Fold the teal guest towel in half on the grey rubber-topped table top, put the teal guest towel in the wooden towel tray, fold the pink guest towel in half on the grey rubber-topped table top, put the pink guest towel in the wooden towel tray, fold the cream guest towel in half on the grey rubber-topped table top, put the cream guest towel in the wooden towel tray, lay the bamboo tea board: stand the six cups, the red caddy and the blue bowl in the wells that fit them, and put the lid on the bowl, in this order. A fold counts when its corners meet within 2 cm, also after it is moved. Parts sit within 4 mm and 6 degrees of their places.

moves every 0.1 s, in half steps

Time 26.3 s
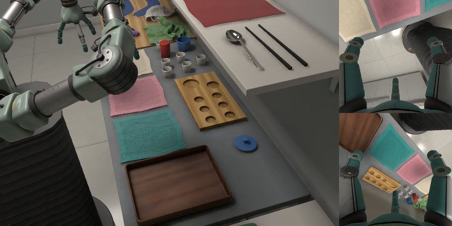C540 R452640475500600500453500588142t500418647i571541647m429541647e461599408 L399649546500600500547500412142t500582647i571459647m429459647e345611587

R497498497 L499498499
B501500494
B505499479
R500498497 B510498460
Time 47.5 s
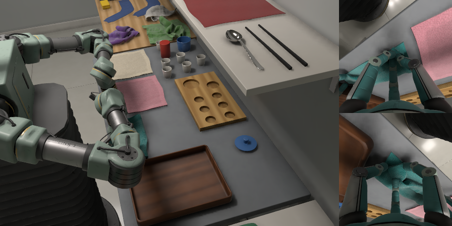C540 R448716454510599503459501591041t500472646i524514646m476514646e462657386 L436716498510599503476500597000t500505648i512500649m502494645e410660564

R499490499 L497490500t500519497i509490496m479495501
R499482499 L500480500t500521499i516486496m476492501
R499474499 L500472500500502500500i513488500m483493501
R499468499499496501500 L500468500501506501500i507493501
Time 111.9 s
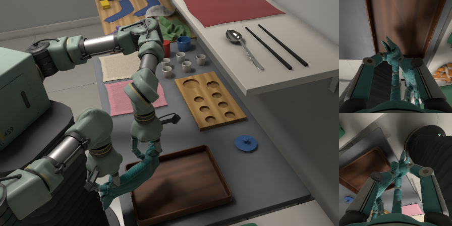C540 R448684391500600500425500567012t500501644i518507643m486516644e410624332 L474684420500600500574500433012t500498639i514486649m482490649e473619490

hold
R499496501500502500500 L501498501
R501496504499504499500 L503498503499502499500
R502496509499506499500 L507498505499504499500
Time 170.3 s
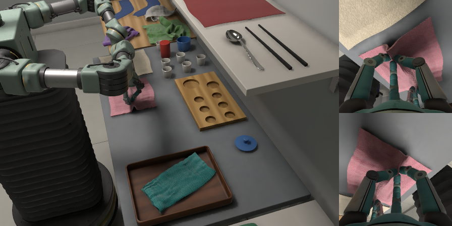C540 R445712527500600500404500473007t500497643i511511648m490511648e446639458 L434712566500600500596500527009t500505644i511487648m491488647e399638625

R488428495 L486428496
R482424495 L482422495
R478424493 L478424493
R474426491 L472426493
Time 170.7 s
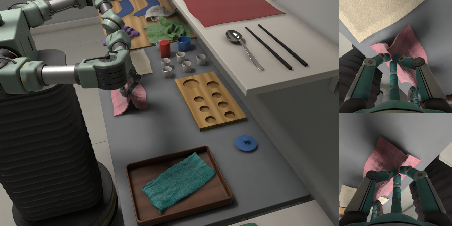C540 R442701526500600500404500473007t500497643i511511648m490511648e446631457 L431701565501600500596499527009t500505644i511487648m491488647e398631626

R471430491 L471432491
R469438490 L468438491
R469446490 L468448491
R474458491 L474458491
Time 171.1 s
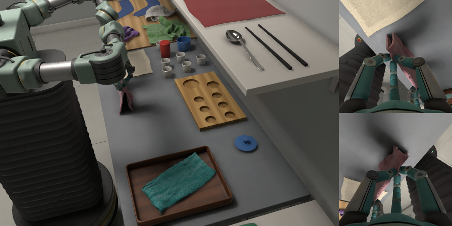C540 R438691525500600500404500473007t500497643i511511648m490511648e445625455 L427691564501600500596499527009t500505644i511487648m491488647e397625627

R479470494 L478470493
R486482496 L486480496
hold
R496494498
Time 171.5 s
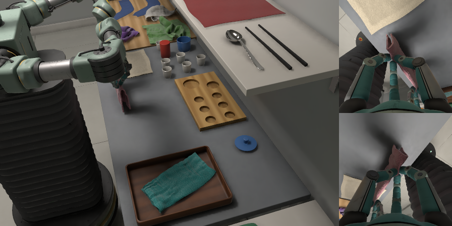C540 R436689524500600500404500473007t500497643i511511648m490511648e445623455 L425689564500600500596500527009t500505644i511487648m491488647e396623627

hold
hold
hold
hold
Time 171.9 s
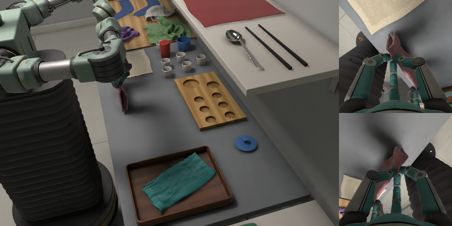C540 R436688524500600500404500473007t500497643i511511648m490511648e445623455 L425689564500600500596500527009t500505644i511487648m491488647e396623627

hold
hold
hold
hold
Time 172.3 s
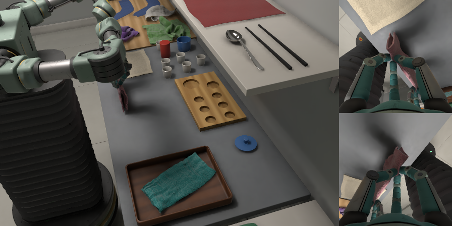C540 R436689524500600500404500473007t500497643i511511648m490511648e445623455 L425689564500600500596500527009t500505644i511487648m491488647e396623627

hold
hold
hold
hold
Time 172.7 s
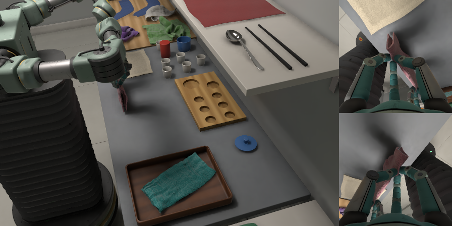C540 R436689524500600500404500473007t500497643i511511648m490511648e445623455 L425689564500600500596500527009t500505644i511487648m491488647e396623627

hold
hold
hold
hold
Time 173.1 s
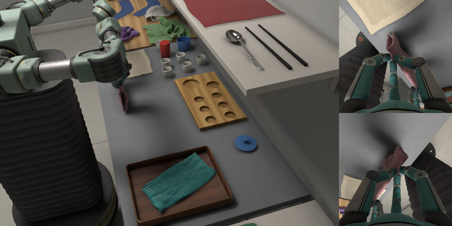C540 R436689524500600500404500473007t500497643i511511648m490511648e445623455 L425689564500600500596500527009t500505644i511487648m491488647e396623627

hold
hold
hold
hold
